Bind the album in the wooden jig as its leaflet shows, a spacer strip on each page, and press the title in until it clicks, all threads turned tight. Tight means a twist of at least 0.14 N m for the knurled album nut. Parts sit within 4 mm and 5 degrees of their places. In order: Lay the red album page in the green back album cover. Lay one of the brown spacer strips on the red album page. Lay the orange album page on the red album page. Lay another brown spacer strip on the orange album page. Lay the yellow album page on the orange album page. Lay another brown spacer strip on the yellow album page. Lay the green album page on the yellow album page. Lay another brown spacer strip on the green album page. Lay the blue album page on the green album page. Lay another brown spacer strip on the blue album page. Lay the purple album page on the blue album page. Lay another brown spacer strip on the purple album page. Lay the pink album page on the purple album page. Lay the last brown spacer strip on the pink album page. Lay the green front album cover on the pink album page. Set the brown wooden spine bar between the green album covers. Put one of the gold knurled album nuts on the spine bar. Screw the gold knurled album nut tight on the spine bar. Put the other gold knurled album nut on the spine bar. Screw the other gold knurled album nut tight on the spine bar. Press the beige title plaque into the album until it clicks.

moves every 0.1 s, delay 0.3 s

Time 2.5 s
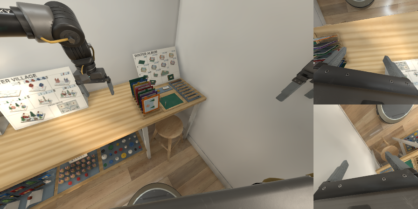C546 R625565321500600500401500487110e629486258 L430587351500600500401500488110e396506300

hold
R500498500 L500498500
R500492500e500493500 L500493500e500493500
R500485500e500485500 L500485500e500485500
R500478499e500478500 L500477499e500478500
R500473499e498475499 L500473499e501475499
R500472500e498475499 L500472500e501475499
R500475500e499477500 L500476500e500477500
R499478500e500478500 L500478500e500478500
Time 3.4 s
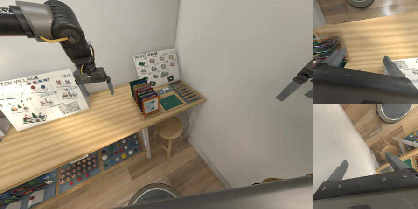C546 R625565321500600500401500487110e628484258 L430586351500600500401500487110e396504299

R500479500e500478500 L500479500e500478500
R500478500e500478500 L500478500e500478500
R500478500e500478500 L500478500e500478500
R499478500e500478500 L500478500e500478500
R500479500e501479500 L500479500e500478500
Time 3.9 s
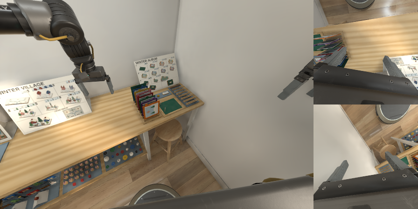C546 R625564321500600500401500487110e628484258 L430585351500600500401500487110e396504299

R500479500e501479500 L500479500e499478500
R500482500e502480500 L500482500e499480501
R500488499e503484501 L500488499e498485502
hold
hold
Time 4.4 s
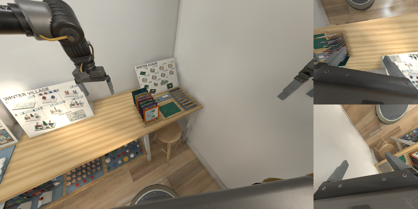C546 R625564322500600500401500487110e628484258 L430585351500600500401500488110e396504299

hold
hold
hold
hold
B504500507
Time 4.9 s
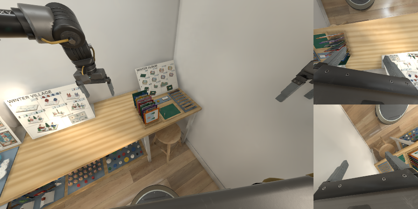C546 R625566321500600500401500487110e629486258 L430587351500600500401500488110e396506300

B514500520
R498500503 L498501502 B525501536
L496503505 B534502550
R495501508 B540502560
B544503564
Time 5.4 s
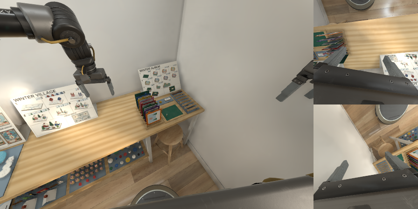C546 R625566322500600501401500487110e628486260 L429586351500600501401500488110e395506302

L498500499 B546503568
R499498498 B543503563
R500498497 B539502556
B531501545
B522501532
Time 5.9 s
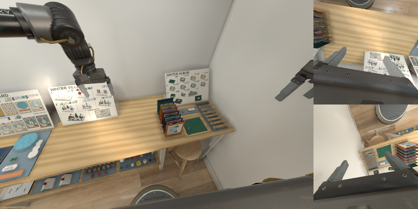C546 R625566322500600500401500487110e629486258 L429587350500600500401500487110e395506299

R502499495 L502497497 B511500517
R503499493 L503496496 B509500502
B519500493
B531500488
B535500487
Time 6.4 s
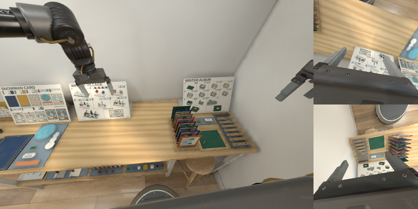C546 R625565321500600500401500487110e629486258 L429587351500600500401500487110e396506300

B528500489
L499502502 B514500494
hold
hold
hold
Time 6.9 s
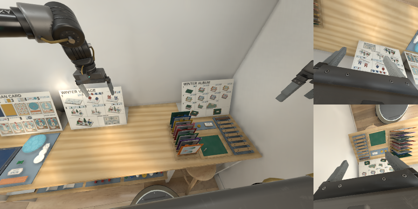C547 R625567320500600498401500487110e630486253 L430589350500600498401500487110e396506295

hold
hold
hold
hold
hold
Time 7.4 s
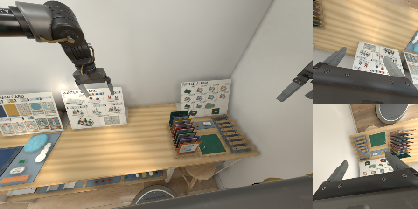C546 R625565322500600501401500487110e629486260 L429586351500600501401500487110e396506302

hold
hold
hold
hold
R500502503500498500500
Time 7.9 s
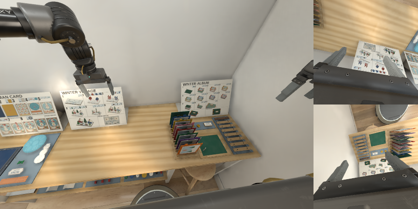C546 R625565322500600500401500487110e629486260 L429587351500600500401500487110e396506301

R501502499500495501500
R502502497501493502500
R503504498501491502500
R504506500502488502500e510509497
R504508502502486502500e512512497
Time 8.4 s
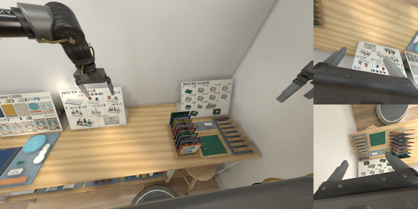C546 R626566321499600500402499482110e630487258 L430587351500600500401500487110e396506300

R504509501502484503500e512513496
R504509500503481503500e512513496
R504510499504479503500e513515496
R504512500504477503500e515517496
R504514501505475503500e515519496
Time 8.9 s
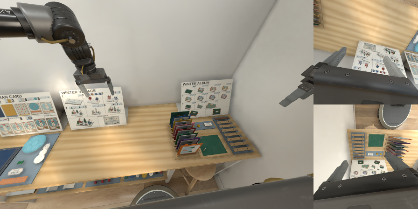C546 R627570321494600503410496457110e635492256 L430587351500600500401500487110e396506300

R504515503506473503500e516520496
R503517503506471503500e516523497
R501518502507469503500e516525497
R500519502508467503500e516526497
R499520503509466503500e515526498
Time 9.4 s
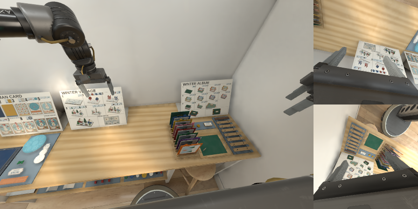C546 R629577322486599507437497422110e643502254 L430587351500600500401500487110e396506300

R498521505510465503500e515529499
R497522506511464502500e515532500
R495522507512463501500e513530501
R492523507513462501500e512531502
R490523508515462501500e511533503
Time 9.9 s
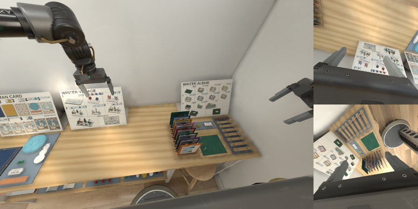C546 R629587324475596512492510401110e650516254 L430587351500600500401500487110e396506300

R488522508515462501500e510534504
R487522509516461501500e508534507
R485522510517461500500e506534509
R483522511518462500500e505534509
R481521511518462499500e504533510
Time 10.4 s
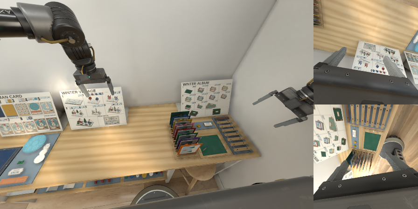C546 R624599328464592515553533422110e655532256 L430587351500600500401500487110e396506300

R480520511519462499500e503533511
R478519511520463499500e500531512
R477516513520465499500
R477516512520466499500
R477515511519467499500
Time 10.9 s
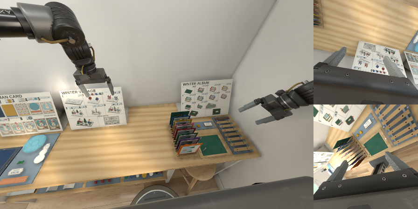C546 R614610334454587517586548484110e657549261 L430587351500600500401500487110e396506300

R476513510519468499500
R476512511519469499500
R476511510519471499500
R477509510518473499500
R478508509517475499500
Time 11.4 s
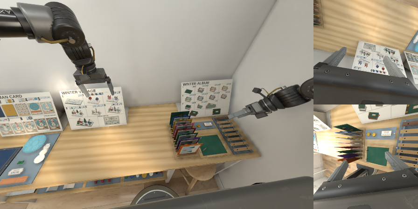C546 R603617339446582517577541548110e655562268 L430587351500600500401500487110e396506300

R479506508516477499500
R480506507515479499500
R482505507514481499500
R484504506512484499500
R486503504510486499500
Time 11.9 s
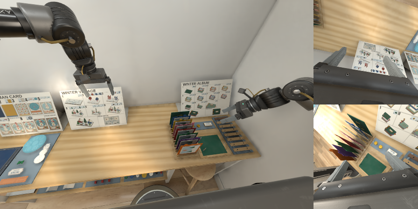C546 R592621344440579515549520585110e652571275 L430587351500600500401500487110e396506300

R488502503509488499500
R490502503507491500500
R492501503506493500500
R495501502504495500500
hold
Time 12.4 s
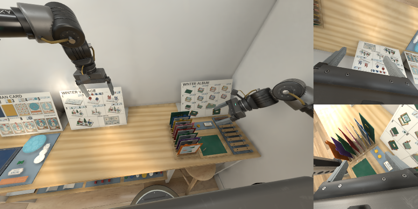C546 R585623346438577515527503596110e649575279 L430587351500600500401500487110e396506300

hold
hold
R496508497500497506460
R492518494501494512460e502506492
R489529491501491519460e499515493
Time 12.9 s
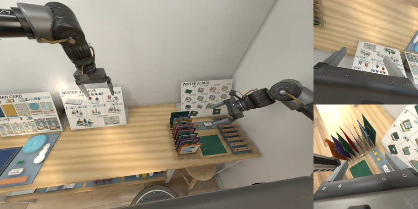C546 R584623347437577515523500597110e649575280 L430587351500600500401500487110e396506300

R488535489501489524460e494523497
R486538487501488527460e486534505
R483535487502487528460e479536515
R476527487502488526460e477530521
R471518488502489523468e478520524
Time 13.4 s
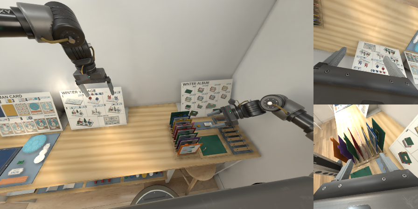C546 R578637342414552504506503600069e646585279 L429587351500600500401500487110e396506300

R475509490501492516500e484512518
R483503493500495510500e489507511
R490500495500498505500e497502504
R495500498500499503500
R498500499
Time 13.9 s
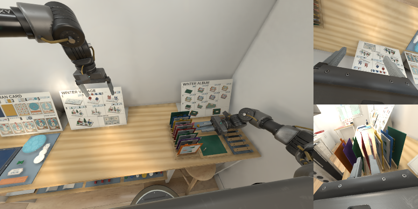C546 R567645337403520489489501599023e638594287 L430587351500600500401500487110e396506300

hold
hold
hold
R489502499
R479505498e499505497
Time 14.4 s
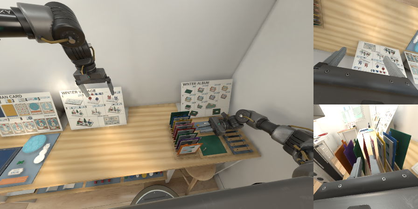C546 R566645336402517488488500599023e637595288 L430587351500600500401500487110e396506300

R472506497e498506498
R475505498e498504499
R484503499
hold
hold
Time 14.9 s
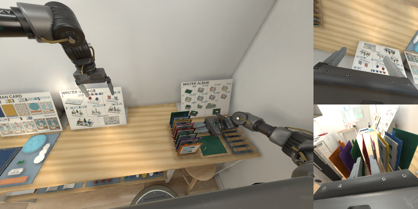C546 R557647336402517488488500599023e636597288 L430587351500600500401500487110e396506300

R500500499500500500478
hold
R500500500
hold
hold
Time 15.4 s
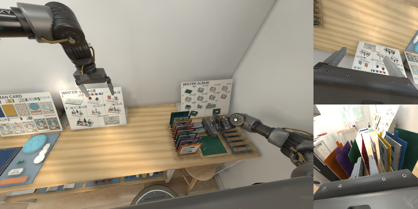C546 R555648335402517488488500599005e636597288 L429587351500600500401500487110e396506300

hold
L500500500
R500498500
R503487500
R508474501
R523466502501501500500
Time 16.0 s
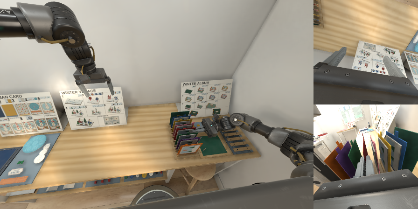C546 R555648335402517488488500599004e636597288 L429587351500600500401500487110e396506300

R536465501501503500500
R539474496500510500500
R535484490500516500500e531472451
R530491487500520501500e529468448
R525494486500521501500e523467455
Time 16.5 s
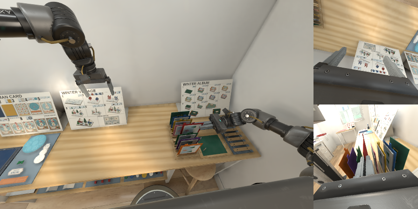C546 R567634335402518494494500600004e645587279 L430587351500600500401500487110e396506300

R521497485500522501500
R522499485499524502500
R525500484498526504500
R528501485495527508500
R529503489491525514500
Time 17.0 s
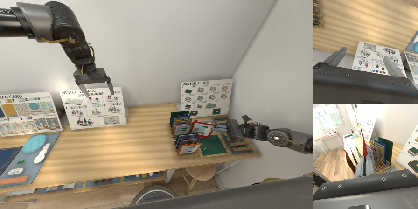C546 R580631329406518529530500596004e656570260 L429587351500600500401500487110e396506300

R527506494487521519500
R524508498486517522500
R522509500486515523500
R521510501485514523500
R520510501485514523500
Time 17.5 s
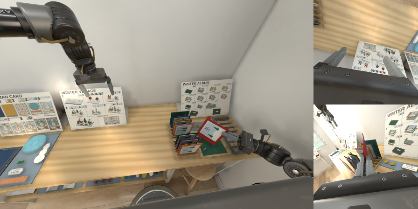C546 R593632324421506561560527575004e657569254 L429587351500600500401500487110e396506300

R519511500485514524500
R517513498485515524500
R515515497485514523500
R512518495486514522500
R508520493486514522500
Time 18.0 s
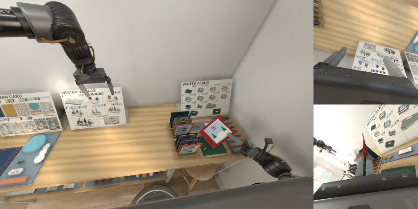C546 R603638324438495578556567548004e654583244 L429587351500600500401500487110e396506300

R504521491487513521500
R500521491488511518500
R498523490489510517500
R496527489489510518500
R496526490490509516500
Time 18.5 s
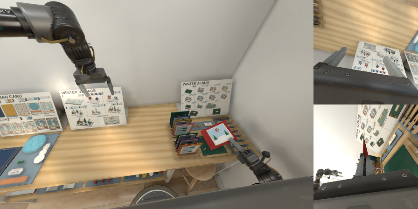C546 R607648321459496591534592519004e649594234 L429587351500600500401500487110e396506300

R497521494493506511500
R498513498496503506500
R499507500498502502500
R500504500499501501500
hold
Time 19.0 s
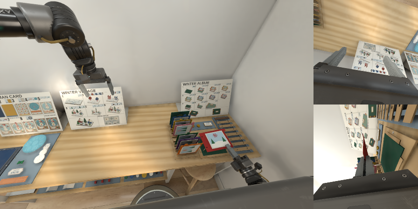C546 R605659317471501596513599503004e644602227 L429587351500600500401500487110e396506300

R500500500
hold
hold
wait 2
R499499501
hold
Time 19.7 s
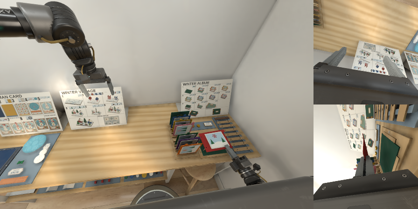C546 R605660317472502596512599502004e643603227 L429587351500600500401500487110e396506300

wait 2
R500501499
R501502499501500500500
R501503500
R500504501
R500505500
R500505499
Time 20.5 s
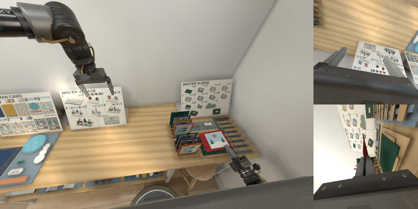C546 R605660317471501596512599502004e642604227 L429587351500600500401500487110e396506300

R500504499
R500504500
R500503500
hold
hold
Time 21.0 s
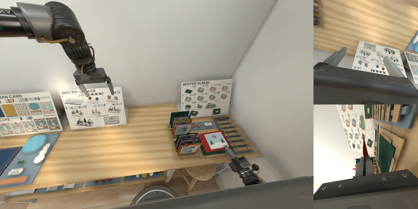C546 R605662317472501596512599503004e641606226 L429587351500600500401500487110e396506300

hold
R500505500501500499500
R500511500
R499515500500500499500
R499516500500500498500
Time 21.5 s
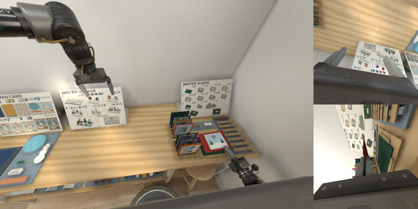C546 R606664317471501596513599503004e640607226 L429587351500600500401500487110e396506300

R499515500500500498500
R500513500500500498510
R500508499
hold
R500500500
